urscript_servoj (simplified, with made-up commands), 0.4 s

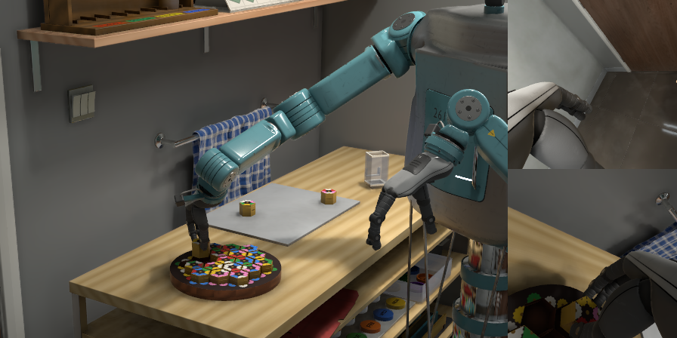R joints 57 23 -61 57 24 -103 121, 532 -342 68, -6 -1 -100, -10 -99 2, 32, tips 15 23 124, 21 69 125, 4 70 125. L joints 31 39 -26 139 29 -107 46, 413 216 258, 0 0 -100, -100 0 0, 96, tips 15 12 123, 21 -106 124, 4 -106 125. Torso joints 348. Base. Camera 1230 1255 767, -44 -85 -29, -89 46 0
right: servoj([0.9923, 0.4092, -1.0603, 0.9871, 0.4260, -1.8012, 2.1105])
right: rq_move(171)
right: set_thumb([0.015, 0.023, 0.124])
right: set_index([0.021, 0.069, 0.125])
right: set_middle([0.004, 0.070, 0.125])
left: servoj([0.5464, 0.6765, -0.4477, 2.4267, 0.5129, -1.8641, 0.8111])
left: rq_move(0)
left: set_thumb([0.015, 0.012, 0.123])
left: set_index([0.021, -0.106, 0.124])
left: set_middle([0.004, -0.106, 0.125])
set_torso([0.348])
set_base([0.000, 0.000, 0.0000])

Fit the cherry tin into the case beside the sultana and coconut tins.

right: servoj([0.9831, 0.3585, -1.0649, 0.8610, 0.4079, -1.7159, 2.0949])
right: rq_move(210)
right: set_thumb([0.016, 0.033, 0.122])
right: set_index([0.021, 0.063, 0.124])
right: set_middle([0.004, 0.067, 0.124])
left: servoj([0.5505, 0.6731, -0.4514, 2.4218, 0.5114, -1.8648, 0.8102])
set_base([0.000, 0.000, 0.0004])
